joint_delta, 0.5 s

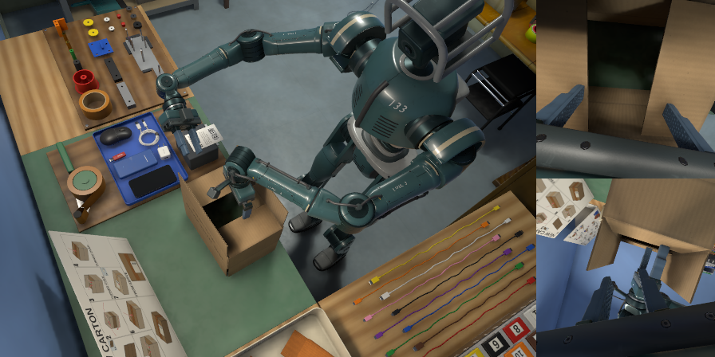R joints 67 37 -64 51 143 -77 60, 600 -172 272, 6 96 -28, -86 -9 -50, 36. L joints 83 5 -85 63 82 -91 55, 535 -6 204, 0 0 -100, -5 -100 0, 110. Torso joints 470. Base. Camera 809 440 1268, -32 -38 -87, -87 48 11

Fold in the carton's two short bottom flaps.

R589364455228488384743500 L498498498496500500498501 B500500500
